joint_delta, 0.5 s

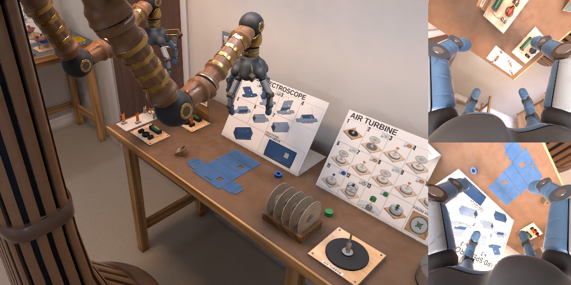R joints 13 20 -21 97 8 -115 -81, 660 -201 282, 0 -1 -100, -3 100 -1, 158, tips 0 -91 179, 86 0 179, 0 86 179, -86 0 179. L joints 5 16 4 99 -1 -115 74, 639 327 269, 1 0 -100, -11 -99 0, 157, tips 0 91 179, 86 0 179, 0 -86 179, -86 0 179. Torso joints 673. Base. Camera -346 -1121 978, 57 62 -54, 74 -68 -1

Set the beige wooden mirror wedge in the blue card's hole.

R564506407510540500531464t500517500i479500500m500479500r521500500 L435494576523483494436463t500483500i478500500m500522500r522500500 B500500500
